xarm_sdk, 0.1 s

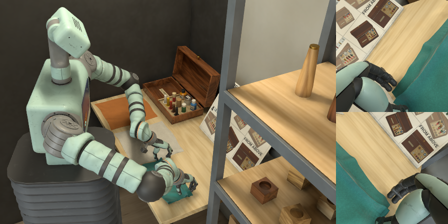R 457 -71 30, 0 1 -100, 90 43 0, 37, tips 13 15 104, 17 64 105, 4 64 105. L 371 132 29, 0 1 -100, -97 -22 0, 37, tips 12 -15 104, 17 -64 105, 3 -64 105. Base. Camera 313 -1149 1218, 5 81 -59, 100 -6 0
right.set_servo_cartesian([456.5, -71.2, 29.9, 180.0, -0.4, 115.2])
right.set_gripper_position(387)
right.move_thumb(12.7, 14.7, 104.4)
right.move_index(17.3, 64.1, 104.8)
right.move_middle(3.5, 63.8, 105.1)
left.set_servo_cartesian([371.3, 132.1, 28.6, -179.8, 0.3, -77.1])
left.set_gripper_position(390)
left.move_thumb(12.5, -14.6, 104.4)
left.move_index(17.5, -64.3, 105.1)
left.move_middle(3.3, -63.9, 104.9)
base.move(0.0, 0.0, 0.0)

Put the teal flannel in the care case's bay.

right.set_servo_cartesian([443.0, -69.7, 55.8, 179.8, 0.8, 119.3])
right.set_gripper_position(530)
right.move_thumb(12.7, 7.7, 104.4)
right.move_index(17.2, 70.9, 104.8)
right.move_middle(3.6, 70.5, 105.1)
left.set_servo_cartesian([373.0, 128.5, 50.3, -179.9, 0.2, -81.2])
left.set_gripper_position(530)
left.move_thumb(12.6, -7.6, 104.4)
left.move_index(17.5, -70.7, 105.1)
left.move_middle(3.3, -70.5, 104.8)
